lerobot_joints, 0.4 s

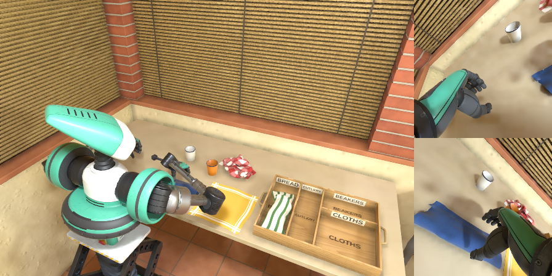R joints 57 28 -71 108 23 -85 70, 489 -19 867, 0 0 -100, 100 0 0, 83, tips 15 -2 125, 21 96 125, 3 96 125, -13 96 122, -27 94 107. L joints 27 58 -22 118 42 -76 38, 499 278 933, 0 -1 -100, -100 -2 0, 38, tips 15 -20 124, 21 -73 125, 4 -74 126, -12 -74 121, -28 -76 109. Torso joints 273. Base. Camera -548 -716 1915, 76 38 -54, 44 -90 -1
{"right_j1.pos": 56.6, "right_j2.pos": 28.5, "right_j3.pos": -70.8, "right_j4.pos": 107.6, "right_j5.pos": 22.8, "right_j6.pos": -85.2, "right_j7.pos": 70.0, "right_grip.pos": 86, "right_thumb_x.pos": 14.9, "right_thumb_y.pos": -2.1, "right_thumb_z.pos": 124.6, "right_index_x.pos": 21.3, "right_index_y.pos": 95.6, "right_index_z.pos": 125.4, "right_middle_x.pos": 3.5, "right_middle_y.pos": 95.7, "right_middle_z.pos": 125.5, "right_ring_x.pos": -12.7, "right_ring_y.pos": 95.9, "right_ring_z.pos": 121.7, "right_little_x.pos": -27.1, "right_little_y.pos": 94.2, "right_little_z.pos": 107.3, "left_j1.pos": 26.8, "left_j2.pos": 57.7, "left_j3.pos": -21.8, "left_j4.pos": 118.4, "left_j5.pos": 42.1, "left_j6.pos": -76.2, "left_j7.pos": 37.5, "left_grip.pos": 40, "left_thumb_x.pos": 14.8, "left_thumb_y.pos": -19.8, "left_thumb_z.pos": 124.2, "left_index_x.pos": 20.9, "left_index_y.pos": -72.9, "left_index_z.pos": 125.5, "left_middle_x.pos": 4.1, "left_middle_y.pos": -73.6, "left_middle_z.pos": 125.5, "left_ring_x.pos": -12.4, "left_ring_y.pos": -73.9, "left_ring_z.pos": 121.5, "left_little_x.pos": -27.7, "left_little_y.pos": -75.9, "left_little_z.pos": 109.2, "t1.pos": 272.9, "forward.pos": 0.0, "left.pos": 0.0, "turn_left.pos": 0.0}

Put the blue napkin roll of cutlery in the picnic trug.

{"right_j1.pos": 56.5, "right_j2.pos": 25.4, "right_j3.pos": -71.6, "right_j4.pos": 105.5, "right_j5.pos": 21.3, "right_j6.pos": -85.6, "right_j7.pos": 70.9, "right_grip.pos": 96, "right_thumb_x.pos": 14.9, "right_thumb_y.pos": -7.1, "right_thumb_z.pos": 124.6, "right_index_x.pos": 21.3, "right_index_y.pos": 100.6, "right_index_z.pos": 125.4, "right_middle_x.pos": 4.5, "right_middle_y.pos": 100.6, "right_middle_z.pos": 125.5, "right_ring_x.pos": -12.7, "right_ring_y.pos": 100.9, "right_ring_z.pos": 121.7, "right_little_x.pos": -28.1, "right_little_y.pos": 100.2, "right_little_z.pos": 104.3, "left_j1.pos": 26.0, "left_j2.pos": 59.6, "left_j3.pos": -19.8, "left_j4.pos": 118.4, "left_j5.pos": 44.6, "left_j6.pos": -75.8, "left_j7.pos": 36.5, "left_grip.pos": 39, "left_thumb_x.pos": 14.8, "left_thumb_y.pos": -20.7, "left_thumb_z.pos": 124.2, "left_index_x.pos": 20.9, "left_index_y.pos": -72.5, "left_index_z.pos": 125.5, "left_middle_x.pos": 4.1, "left_middle_y.pos": -74.1, "left_middle_z.pos": 125.6, "left_ring_x.pos": -12.4, "left_ring_y.pos": -74.1, "left_ring_z.pos": 121.5, "left_little_x.pos": -27.6, "left_little_y.pos": -76.2, "left_little_z.pos": 109.2, "t1.pos": 273.0, "forward.pos": 0.2, "left.pos": 0.0, "turn_left.pos": 0.0}
